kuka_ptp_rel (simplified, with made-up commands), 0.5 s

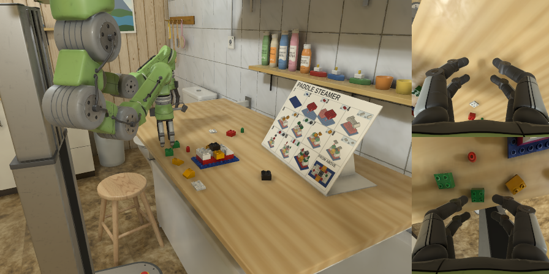R joints -55 -30 77 65 120 147 -91, 288 99 925, 1 -1 -100, -5 -100 0, 42, tips 18 -29 146, 18 29 147, -18 29 147, -18 -29 147. L joints 42 -24 84 54 118 150 -52, 371 457 955, 0 0 -100, 63 78 0, 42, tips 19 29 147, 18 -29 147, -18 -29 147, -18 29 146. Torso joints 741. Base. Camera 132 -988 1360, 26 89 -36, 96 -29 -2

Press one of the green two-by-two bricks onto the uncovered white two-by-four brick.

R: PTP_REL {A1 -1.42, A2 1.24, A3 -4.18, A4 1.65, A5 2.16, A6 -2.71, A7 4.20}
L: GRIP(42.4)
